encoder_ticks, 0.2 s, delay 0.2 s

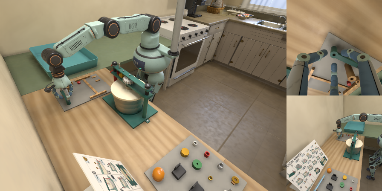R joints -4 74 31 -1 70 96, 695 54 65, -1 -1 -100, -2 -100 1, 41, tips 0 -29 146, 25 14 147, -24 14 146. Torso joints 306. Base. Camera 828 817 661, -55 -53 -64, -74 67 7
1998,2895,2396,2040,2842,3140,41,0,-29,146,25,14,147,-24,14,146,306,0,0,2048

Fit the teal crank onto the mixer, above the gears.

1998,2921,2377,2039,2834,3141,41,0,-29,146,25,14,147,-24,14,146,306,0,0,2048
